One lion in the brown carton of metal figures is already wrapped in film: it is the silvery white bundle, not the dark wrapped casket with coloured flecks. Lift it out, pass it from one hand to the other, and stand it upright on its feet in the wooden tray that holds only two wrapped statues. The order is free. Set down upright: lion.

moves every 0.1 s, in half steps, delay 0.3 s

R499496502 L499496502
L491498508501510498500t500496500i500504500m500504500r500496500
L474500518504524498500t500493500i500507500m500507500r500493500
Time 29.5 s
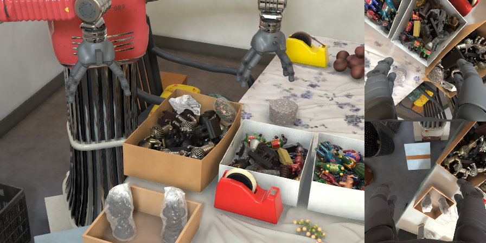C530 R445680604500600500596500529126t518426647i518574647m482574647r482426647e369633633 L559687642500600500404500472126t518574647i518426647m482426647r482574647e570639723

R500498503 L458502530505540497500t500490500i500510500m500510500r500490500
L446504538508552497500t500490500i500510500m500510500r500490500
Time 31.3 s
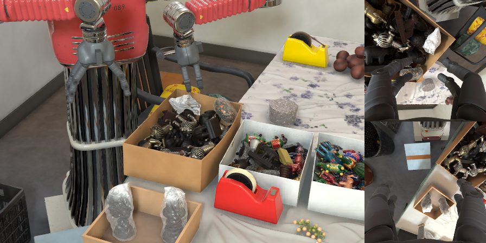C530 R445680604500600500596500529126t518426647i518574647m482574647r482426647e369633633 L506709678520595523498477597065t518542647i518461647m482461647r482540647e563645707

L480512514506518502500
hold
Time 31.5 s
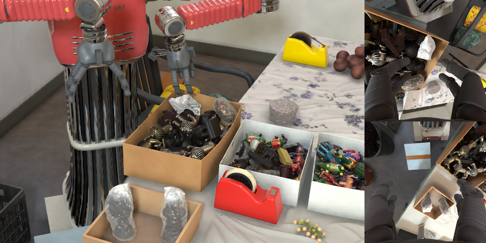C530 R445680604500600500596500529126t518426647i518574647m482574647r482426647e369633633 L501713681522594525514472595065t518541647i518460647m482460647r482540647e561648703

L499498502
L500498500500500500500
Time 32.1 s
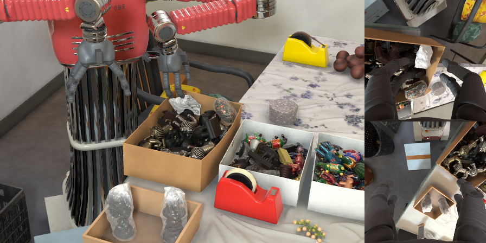C530 R445680604500600500596500529126t518426647i518574647m482574647r482426647e369633633 L498715683523594525522469593068t518542647i518458647m482458647r482541647e559649701

L499494504
hold
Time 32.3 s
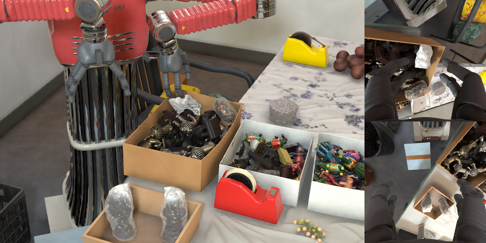C530 R445680604500600500596500529126t518426647i518574647m482574647r482426647e369633633 L498715683523594525522469593068t518542647i518458647m482458647r482541647e559649701

hold
L499500502
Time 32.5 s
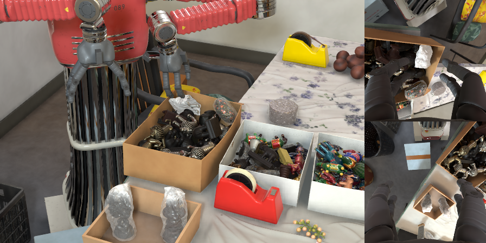C530 R445680604500600500596500529126t518426647i518574647m482574647r482426647e369633633 L498715683523594525522469593068t518542647i518458647m482458647r482541647e559649701

L498518499501502498500t500496500i500504500m500504500r500496500
L501538496504504495500t500495500i500505500m500505500r500495500
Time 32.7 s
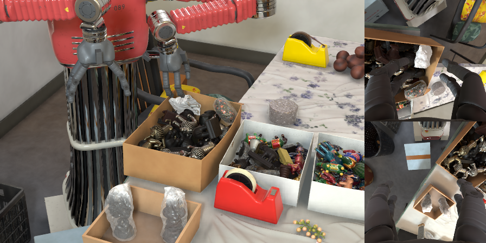C530 R445680604500600500596500529126t518426647i518574647m482574647r482426647e369633633 L498715683523594525522470593068t518542647i518458647m482458647r482541647e559649701

L504546501507504495500t500495500i500505500m500505500
L509546508508502494500t500495500i500505500m500505500r500495500e488520487
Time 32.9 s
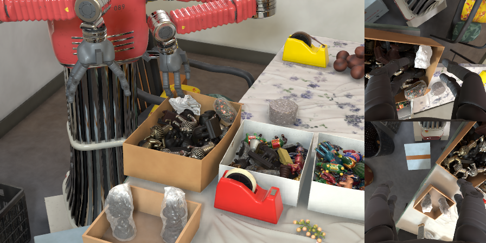C530 R445680604500600500596500529126t518426647i518574647m482574647r482426647e369633633 L498716683524594526522469592067t518541647i518459647m482459647r482541647e559650700

L509538511507502492500t500496499i500505499m500505499r500494499
L508528509505500494500t500488498i500517497m500517497r500483497
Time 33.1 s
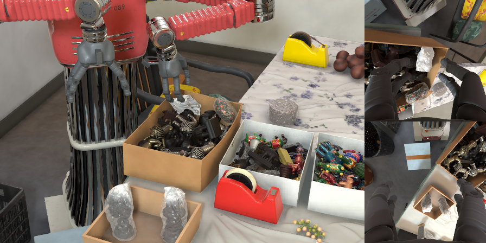C530 R445680604500600500596500529126t518426647i518574647m482574647r482426647e369633633 L499722683526592528523466591059t518537647i518462647m482462647r482537647e558653699

L507520511504500495500t500499500i500501500m500501500r500499500
L506514508
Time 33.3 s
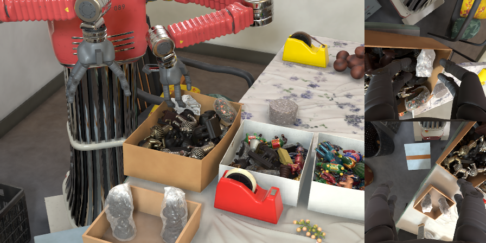C530 R445680604500600500596500529126t518426647i518574647m482574647r482426647e369633633 L500726684529591530523463590054t518535647i518465647m482465647r482535647e557654697

L503506505501500498500m500493501
Lm500497500
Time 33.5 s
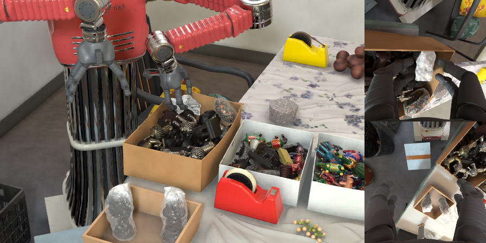C530 R445680604500600500596500529126t518426647i518574647m482574647r482426647e369633633 L501729685530590532522461589040t518529646i518473645m482472645r482526645e556656697

hold
Lm500498501r500501500
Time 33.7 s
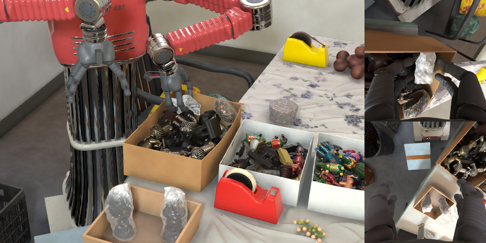C530 R445680604500600500596500529126t518426647i518574647m482574647r482426647e369633633 L501730685531589532522460589050t518533647i518467646m482468646r482532647e556657697

Lt500498500i500502500m500500501r500498500
Lt500495500i500505500m500504501r500495500
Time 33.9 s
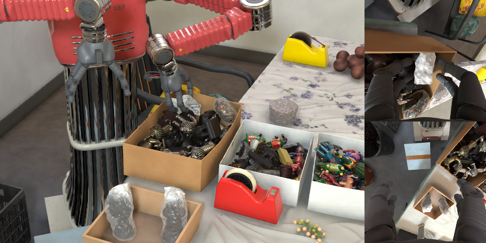C530 R445680604500600500596500529126t518426647i518574647m482574647r482426647e369633633 L501730685531589533521460589051t518533647i518466646m482467646r482533647e556657697

Lt500495500m500505500
Lt500495500i500505500m500505500r500495500
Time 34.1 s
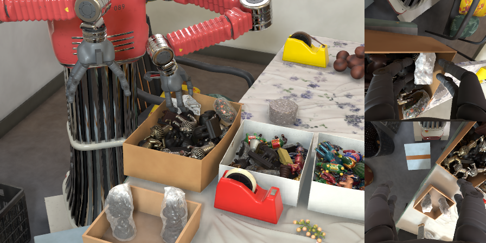C530 R445680604500600500596500529126t518426647i518574647m482574647r482426647e369633633 L501730685531589533522460589051t518533647i518466646m482467646r482533647e556657697

Lt500495500i500505500m500505500r500495500
Lt500495500i500505500m500505500r500495500
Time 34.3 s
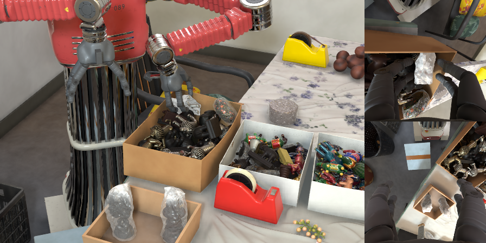C530 R445680604500600500596500529126t518426647i518574647m482574647r482426647e369633633 L501730685531589533522460589044t518530647i518469647m482470647r482530647e556657697

Lt500495500i500505500m500501500r500495500
Lt500495500i500505500r500495500
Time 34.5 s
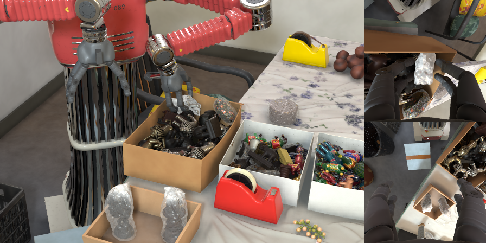C530 R445680604500600500596500529126t518426647i518574647m482574647r482426647e369633633 L501730685531589533522460589039t518527647i518472647m482472647r482527647e556657697

Lt500494499i500508498m500509498r500491498
Lt500482493i500526490m500529489r500474489
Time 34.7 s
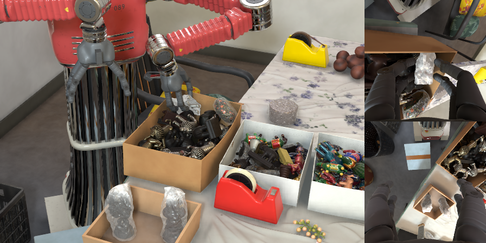C530 R445680604500600500596500529126t518426647i518574647m482574647r482426647e369633633 L501730685531589533522460589034t518524647i518474647m482473647r482525647e556657697

Lt500471486i500542478m500544478r500459478
Lt500468483i500546474m500548473r500455473
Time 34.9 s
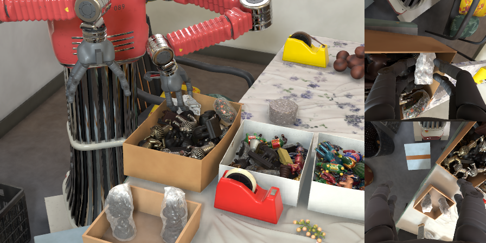C530 R445680604500600500596500529126t518426647i518574647m482574647r482426647e369633633 L501730685531589533522460589033t518523647i518474647m482472647r482524647e556657697

Li500544474m500547473
Li500544475
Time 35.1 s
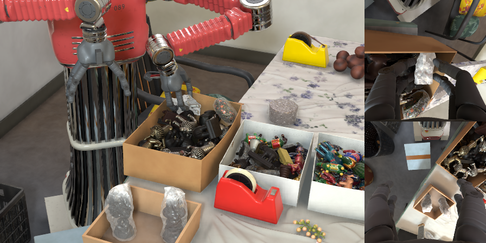C530 R445680604500600500596500529126t518426647i518574647m482574647r482426647e369633633 L501730685531589533522460589029t518521646i518476646m482474646r482523646e556657697

hold
hold
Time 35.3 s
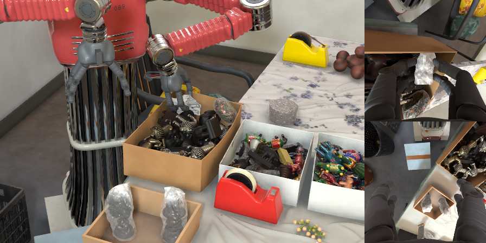C530 R445680604500600500596500529126t518426647i518574647m482574647r482426647e369633633 L501730685531589533522460589028t519521646i518477646m482475646r482523646e556657697

L500484500499500502500
L500468497496500502500
